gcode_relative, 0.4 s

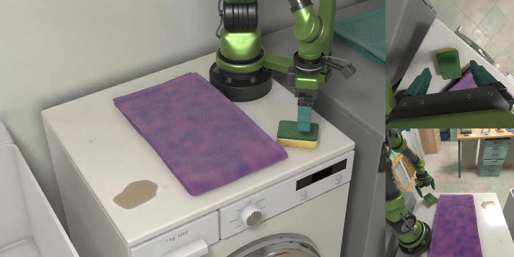R 153 248 85, 0 0 -100, 95 30 0, 94. Camera 1302 675 966, -67 -43 -60, -51 86 -5

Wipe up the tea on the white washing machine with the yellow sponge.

G91 G1 X-0.7 Y-13.5 Z-37.6 A0.0 B0.0 C0.0 S86.0
